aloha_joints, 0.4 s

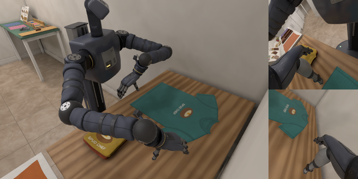R joints 77 51 -65 61 102 -73 -47, 648 -361 932, 0 0 -100, 61 79 0, 96, tips 15 -12 123, 21 106 124, 4 106 125, -13 107 122, -28 104 102. L joints 76 13 -76 110 101 -74 -33, 307 -95 933, 0 0 -100, 62 79 0, 96, tips 15 12 123, 21 -106 124, 4 -106 125, -13 -107 122, -28 -104 102. Torso joints 622. Base. Camera 739 -731 1509, -42 69 -59, 87 49 -5
[1.333, 0.223, -1.318, 1.926, 1.768, -1.288, -0.584, 1.00, 0.015, 0.012, 0.123, 0.021, -0.106, 0.124, 0.004, -0.106, 0.125, -0.013, -0.107, 0.122, -0.028, -0.104, 0.102, 1.350, 0.888, -1.128, 1.059, 1.779, -1.277, -0.822, 1.00, 0.015, -0.012, 0.123, 0.021, 0.106, 0.124, 0.004, 0.106, 0.125, -0.013, 0.107, 0.122, -0.028, 0.104, 0.102, 0.622, 0.000, 0.000, 0.000]

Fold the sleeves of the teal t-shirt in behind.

[1.333, 0.223, -1.319, 1.926, 1.767, -1.288, -0.584, 1.00, 0.015, 0.012, 0.123, 0.021, -0.106, 0.124, 0.004, -0.106, 0.125, -0.013, -0.107, 0.122, -0.028, -0.104, 0.102, 1.350, 0.887, -1.128, 1.061, 1.777, -1.277, -0.820, 1.00, 0.015, -0.012, 0.123, 0.021, 0.106, 0.124, 0.004, 0.106, 0.125, -0.013, 0.107, 0.122, -0.028, 0.104, 0.102, 0.622, 0.000, 0.000, 0.230]
